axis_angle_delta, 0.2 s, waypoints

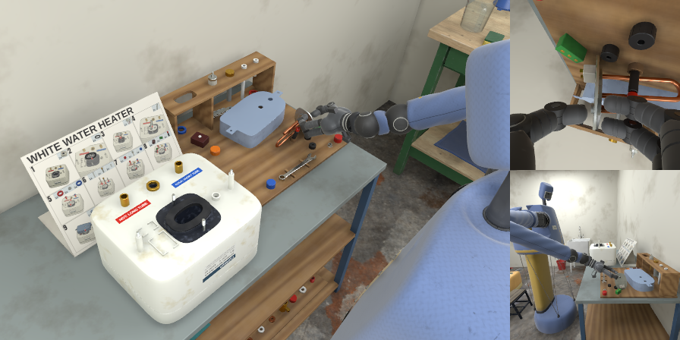R 784 -537 100, 88 -7 -47, -4 97 -22, 18, tips 0 -21 159, 15 20 160, -15 19 160. Base. Camera -12 527 1113, 50 -52 -70, -67 -74 7

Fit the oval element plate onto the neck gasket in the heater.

position: 0.0 0.0 0.0; gripper: 1.0; thumb: 0.0 0.4 0.0; index: 0.0 -0.5 0.0; middle: 0.0 -0.4 0.0
base: 0.0 0.0 0.0
